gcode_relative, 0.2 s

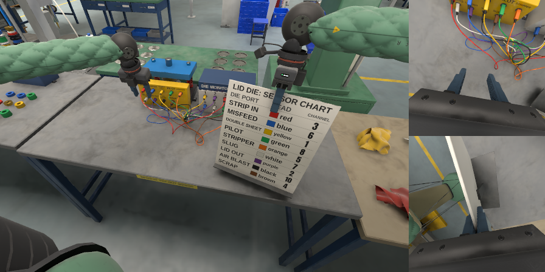R 636 -10 334, -20 3 -98, 97 -12 -20, 4. L 713 510 221, 19 3 -98, 14 -99 0, 49. Base. Head 19 45. Camera 142 32 670, 67 24 -71, 33 -94 0

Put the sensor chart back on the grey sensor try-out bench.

T1 G91 G1 X-4.7 Y37.7 Z-5.2 A-0.1 B0.1 C3.3 S0.0
